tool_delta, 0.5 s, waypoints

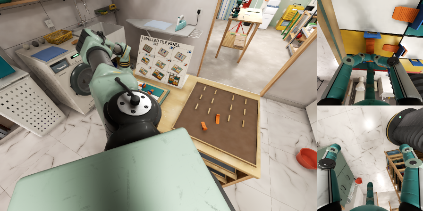R 460 375 -423, 0 100 0, -33 0 95, 142, tips 0 -82 147, 71 41 147, -71 41 147. L -221 573 651, -8 98 -18, 99 11 12, 3, tips 0 8 145, 7 -2 144, -11 -6 146. Base. Head 71 50. Camera 643, 0 77 64, 100 0 0

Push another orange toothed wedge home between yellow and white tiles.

R499500500500500500500 L506503503501500500497t500492495i489500495m512512491 B500500500 E500500
